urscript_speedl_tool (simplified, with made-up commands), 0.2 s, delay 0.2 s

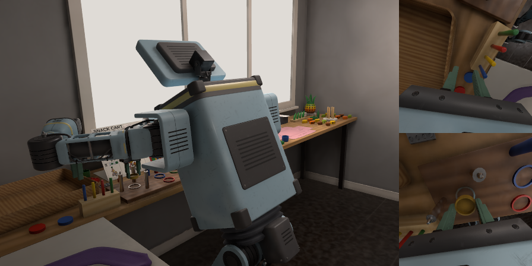R -337 499 1353, 0 100 0, 72 0 69, 46. L -526 430 1174, 1 100 1, 77 0 -64, 33. Base. Camera 584, -1 22 97, 100 4 0

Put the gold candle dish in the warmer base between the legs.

right: speedl(in_tool([0.005, -0.001, 0.085, 0.02, -0.02, -0.02]), a=5)
right: rq_move(155)
left: speedl(in_tool([0.000, 0.000, 0.000, 0.00, 0.00, 0.00]), a=5)
left: rq_move(178)
set_base([0.000, 0.000, 0.00])
